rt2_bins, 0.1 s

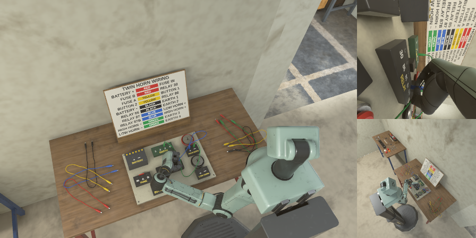R 471 154 57, 7 -80 -60, 100 2 8, 0, tips 21 44 129, 24 66 133, 9 54 76, -14 52 67. Base. Camera -202 447 1574, 52 -21 -83, -33 -94 3

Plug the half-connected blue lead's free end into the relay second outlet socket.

0 129 128 127 128 128 128 255 128 128 128 128 128 128 128 128 128 128 128 128 128 128 128
